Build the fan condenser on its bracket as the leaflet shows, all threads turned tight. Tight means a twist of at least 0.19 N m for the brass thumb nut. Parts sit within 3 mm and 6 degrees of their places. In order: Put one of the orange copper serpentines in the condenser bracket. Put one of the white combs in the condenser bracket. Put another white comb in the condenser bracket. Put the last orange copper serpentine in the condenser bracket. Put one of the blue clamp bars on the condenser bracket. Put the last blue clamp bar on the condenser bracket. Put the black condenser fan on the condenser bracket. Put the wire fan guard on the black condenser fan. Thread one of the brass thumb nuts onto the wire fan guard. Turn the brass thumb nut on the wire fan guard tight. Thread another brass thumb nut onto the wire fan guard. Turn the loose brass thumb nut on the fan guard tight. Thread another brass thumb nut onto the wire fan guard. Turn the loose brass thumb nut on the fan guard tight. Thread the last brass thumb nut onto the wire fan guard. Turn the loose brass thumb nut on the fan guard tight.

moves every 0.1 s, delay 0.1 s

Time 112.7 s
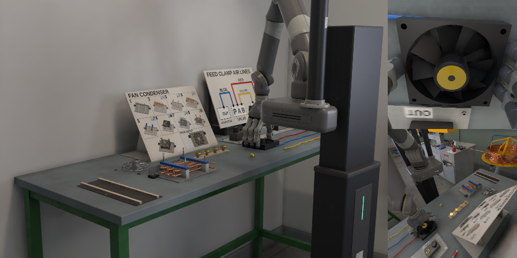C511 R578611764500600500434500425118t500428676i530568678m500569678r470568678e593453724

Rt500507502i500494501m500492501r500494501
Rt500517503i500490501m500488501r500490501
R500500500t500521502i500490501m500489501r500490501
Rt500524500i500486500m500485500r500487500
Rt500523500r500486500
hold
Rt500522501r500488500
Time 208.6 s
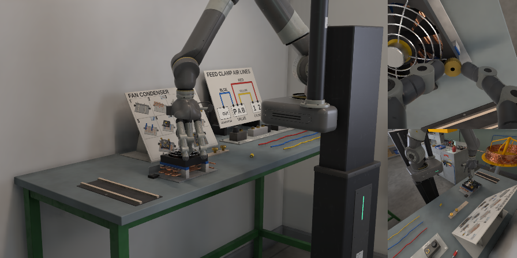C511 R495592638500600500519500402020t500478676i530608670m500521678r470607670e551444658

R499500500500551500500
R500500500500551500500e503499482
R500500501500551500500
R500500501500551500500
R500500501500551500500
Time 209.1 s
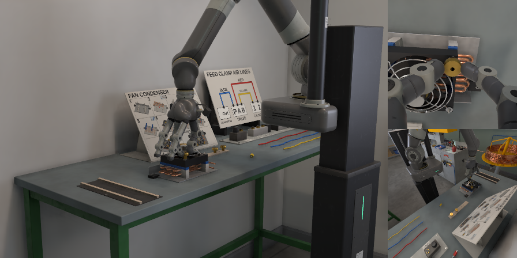C511 R495592638500600500427500431020t500478676i530605672m500521678r470604671e552444649

R500500501500551500500
R500500500500551500500
R500500500500551500500e504503480
R500500500500551500500
R500500500501551500500
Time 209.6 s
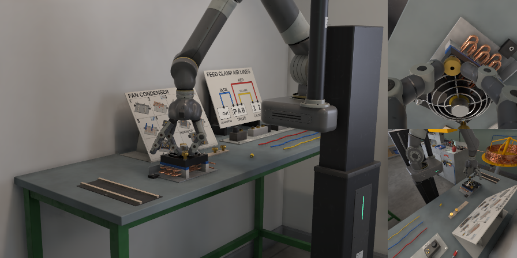C511 R495592638500600500401500514019t500477676i530605672m500521678r470604671e554444640

R500500500500551500500
R500500500500551500500
R500500500500551500500
R500500500500551500500
R500500500500551500500
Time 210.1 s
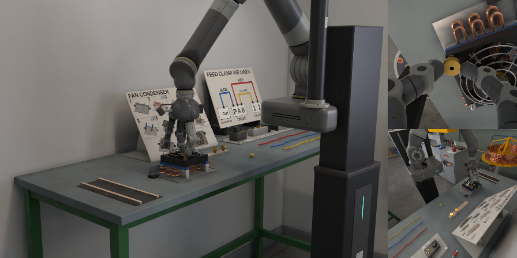C511 R495592638500600500459500591019t500477676i530605672m500520678r470604671e556446630

R500500500501551500500e505508474
R500500500501551500500
R500501500500551500500
R500500500500547500500
R500500500501529500500
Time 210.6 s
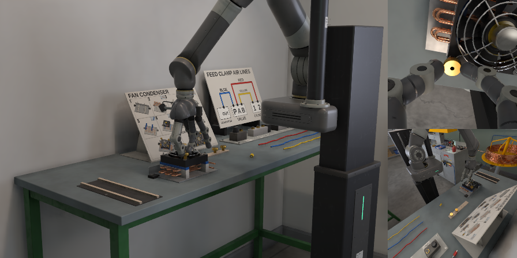C511 R495592638500600500555500584019t500477676i530605672m500520678r470604671e558450618

hold
hold
Rt500503499i500501499m500494498r500502499
Ri500502499m500496499
R500499500500500500500t500501500i500501500m500498500r500501500
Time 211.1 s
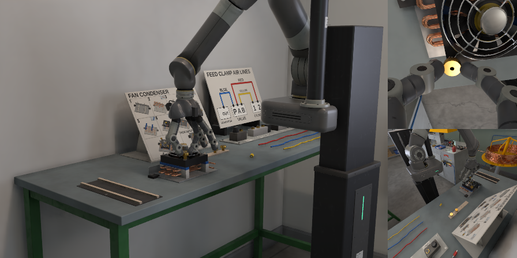C511 R495592638500600500581500559019t500478676i530605672m500520678r470604671e559452614

R500498500t500499500i500499500m500501500r500499501
R500498501t500498500i500498501m500502500r500498501
R500498500500496500500t500496500m500503500
R500499500500478500500m500503500
R500499500500458500500i500508495m500502499r500509495
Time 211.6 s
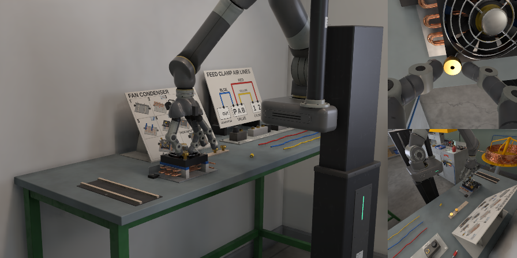C511 R494591638500600500576500565024t500475676i530605672m500523679r470604672e560452614

R500499501500450500500i500514491r500514491
R501500501500449500500i500514490r500515489
R501500500499449500500i500512491r500512491
R500500500499449500500i500508493r500508493e496495519
R500499500500449500500r500505496
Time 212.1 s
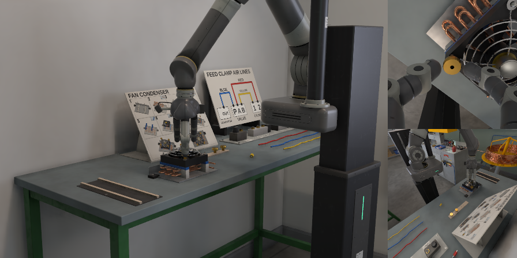C511 R495591638500600500490500599027t500473676i530620661m500524678r470622660e558446627

R500499499500449500500
R500500500500449500500r500504496
R500500501500449500500i500501499r500504497
R500500500500449499500
R501500500500449499500
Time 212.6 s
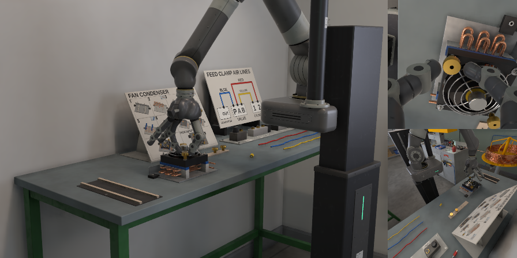C511 R494591638499600500415500553028t500473676i530624657m500525678r470623659e556444637

R501500501500449500500r500501499
R500499501500449500500
R500499500500449500500
R500500500499450500500
R500500500500450500500e497500513
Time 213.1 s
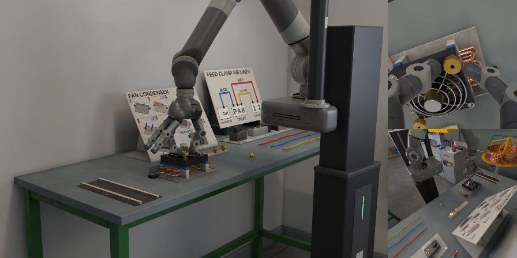C511 R495591638500600500415500448028t500473676i530625657m500525678r470625657e554443647

R500500501500449500500
R500500500500449500500
R500500500500449500500
R500500500500449499500
R500500500500449499500e497502513
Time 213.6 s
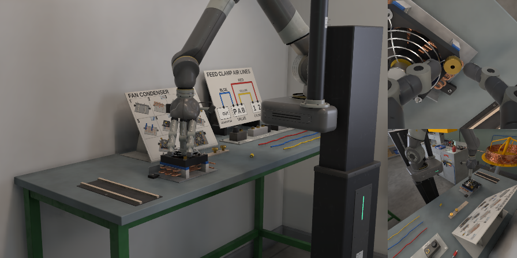C511 R495591638500600500498500400028t500473676i530625657m500525678r470625657e552443655

R500500500500449500500
R501500500500450500500
R501500501500449500500
R500500501500449500500
R499500500500449500500
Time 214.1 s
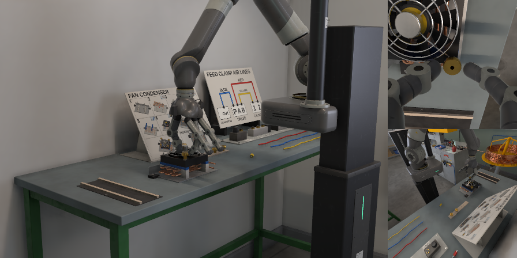C511 R495591638500600500577500437028t500473676i530625657m500525678r470625657e550445664

R500500500500453500500
R500500500499472500500
R500500500499491500500
R500500500500499500500
hold
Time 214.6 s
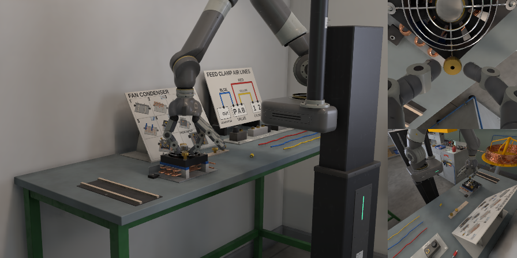C511 R495591638500600500600500498028t500473676i530625657m500525678r470625657e549446671

R500500500t500504500m500496500
R500502500t500505500
R500503500t500505500m500495500
R500502500t500505500m500495500
Rt500501500m500498500
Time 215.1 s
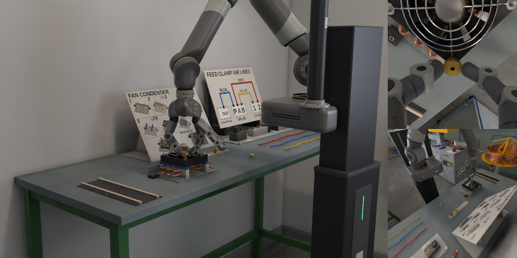C511 R494592638500600500600500497021t500477676i530625657m500522678r470625657e549447670

Rt500503499i500496504m500494498r500496504
R500501500500504500500i500493506r500493506
R500501500500522500500t500505498i500493506m500492497r500493506e501497489
R500501500500542500500i500492506m500493498r500493506
R500500500500551500500i500492506r500492506
R500500500500551500500i500492506
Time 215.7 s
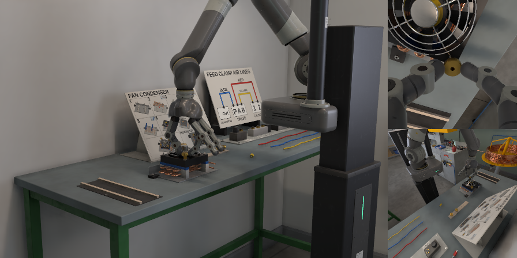C511 R495592638500600500589500455019t500478676i530616664m500521678r470617663e549446666

R500501500500551500500i500492505r500497502
R500500500500551500500i500495503r500497502
R500500500500551500500i500497502r500497502
R500501500500551500500i500496502
R500500500500551500500e503499481
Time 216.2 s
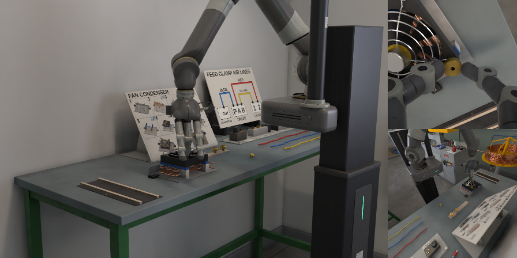C511 R495592638500600500520500402019t500478676i530608670m500521678r470611668e551444658

R500500500500551500500i500497501r500498501
R500501500500551500500
R500500500500552500500
R499500500500551500500r500497501
R500501501500551500500
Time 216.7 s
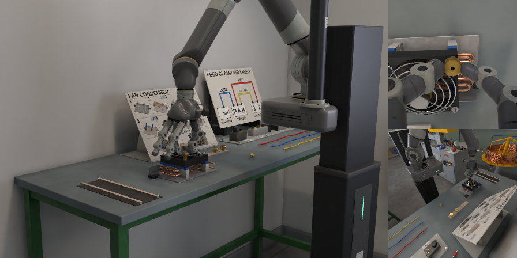C511 R495592638500600500421500439019t500478676i530604671m500521678r470608670e553443649

R500500501500551500500
R500500501500551499500e503502480
R500501501500551500500
R500501500501551500500
R500500501500551500500
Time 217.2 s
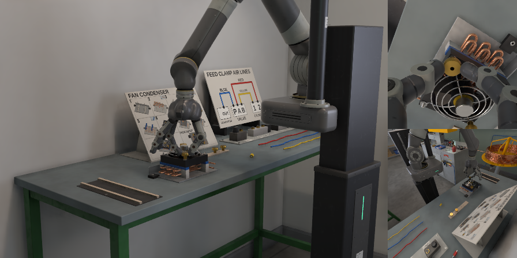C511 R495592638500600500406500534019t500478676i530604671m500520678r470605671e554444639

R500500501500551500500
R501501501500551500500
R501501500500551500500
R501500500501551500500
R501500500501551500500
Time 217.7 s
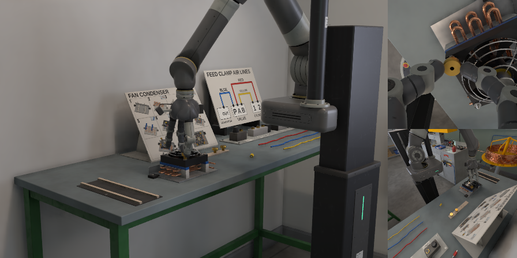C511 R494592638500600500478500598019t500478676i530604671m500520678r470605671e556446630

R500501500500551500500e505509476
R500501500500551500500
R500500500500551500500
R500500500500547500500
R500500500500529500500
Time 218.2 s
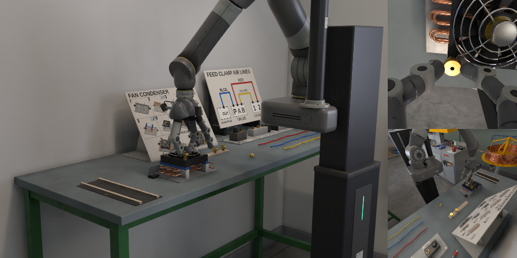C511 R494592638500600500563500578019t500478676i530604671m500520678r470605671e559451617

hold
hold
hold
Rt500502499m500497499
R500499500t500499500m500499500
R500498500t500498500m500501500
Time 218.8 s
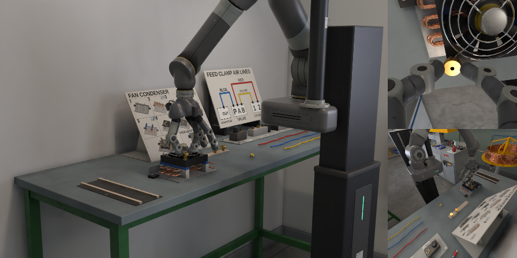C511 R495592638500600500581500559019t500478676i530604671m500520678r470605671e559452613

R501497500500497500500t500497500m500503500e500495507
R501498500500479500500t500497500m500503500e498490518
R500499501500460500500i500501499r500501499
R499500501500451500500t500498500i500511494r500510494
R500500500500449500500i500513492r500515490
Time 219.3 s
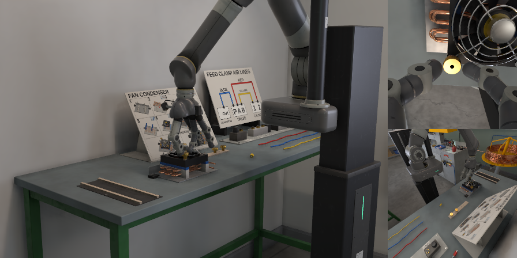C511 R495591638500600500557500582025t500475676i530604671m500524678r470605671e559449620

R501500500500449500500i500513491r500515490
R500499500500449500500i500510492r500510492
R500499500500449500500i500508493r500506495
R500500500500449500500
R501500501500449500500r500502498
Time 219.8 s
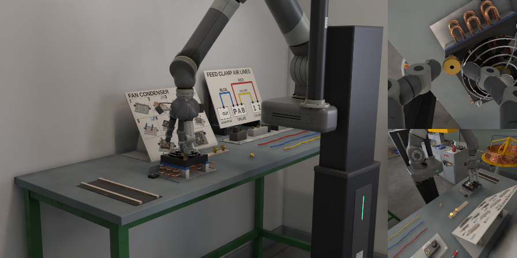C511 R494591638500600500462500592027t500473676i530622660m500524678r470622659e557445632

R500500501499449500500i500502499
R500499500500450499500r500501499
R500500500500450500500
R501500500500449500500
R501500501500449500500
